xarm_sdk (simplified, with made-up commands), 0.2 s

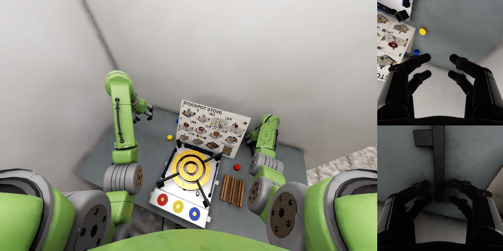R 522 -440 21, -1 0 -100, 3 100 0, 36, tips 18 -26 146, 18 26 147, -18 26 147, -18 -26 147. L 526 230 326, 27 2 -96, -7 100 0, 34, tips 18 25 147, 18 -25 147, -18 -25 146, -18 25 147. Base. Head 0 55. Camera 106 -1 842, 57 0 -82, 0 -100 0
right.set_servo_cartesian([521.6, -439.8, 20.5, 179.8, -0.3, 178.3])
right.set_gripper_position(245)
right.move_thumb(18.1, -26.2, 146.5)
right.move_index(18.4, 26.2, 147.0)
right.move_middle(-18.4, 25.8, 146.6)
right.move_ring(-18.4, -25.8, 147.1)
left.set_servo_cartesian([526.2, 229.7, 325.9, -180.0, 15.8, -176.0])
left.set_gripper_position(226)
left.move_thumb(18.4, 24.5, 146.6)
left.move_index(18.4, -25.0, 146.9)
left.move_middle(-18.4, -25.3, 146.2)
left.move_ring(-18.4, 24.7, 146.6)
base.move(0.0, 0.0, 0.0)
head.move(0.0, 55.0)

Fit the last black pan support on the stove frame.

right.set_servo_cartesian([521.7, -439.6, 14.7, 179.9, -0.1, 178.3])
right.set_gripper_position(244)
right.move_thumb(18.1, -26.3, 146.4)
right.move_index(18.4, 26.4, 147.0)
right.move_middle(-18.4, 26.0, 146.5)
right.move_ring(-18.4, -26.0, 147.0)
left.set_servo_cartesian([525.8, 230.0, 326.0, -180.0, 15.8, -176.0])
left.set_gripper_position(229)
left.move_index(18.4, -24.9, 146.9)
left.move_middle(-18.4, -26.2, 146.1)
left.move_ring(-18.4, 24.7, 146.7)
base.move(-0.1, 0.0, 0.0)
